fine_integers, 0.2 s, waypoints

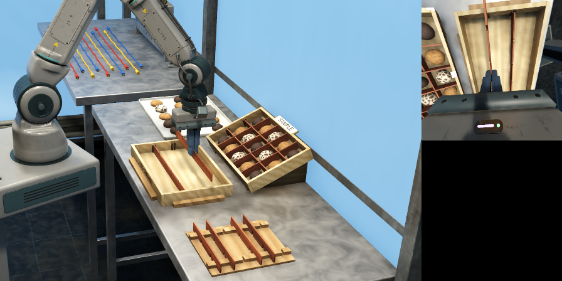R 367 -284 945, 0 -1 -100, -94 35 -1, 2. Base. Camera -678 -1529 1706, 61 68 -41, 76 -65 4
36721,-28388,94507,17944,-25757,170,204,0,0,0

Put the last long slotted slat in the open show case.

37586,-26198,93127,17966,-25747,153,4,0,0,4
